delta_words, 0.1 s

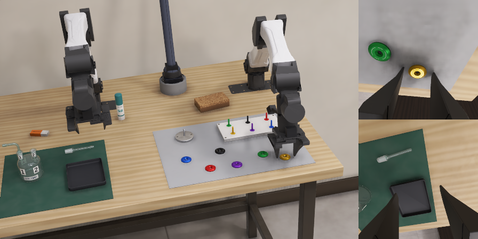R -333 910 1522, 1 100 2, 98 -1 19, 75. L 246 1010 1470, 3 98 -21, 100 -1 9, 50. Camera 1023, -4 51 86, 100 7 0

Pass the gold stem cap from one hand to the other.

L left 1 tipaway 0 close 15
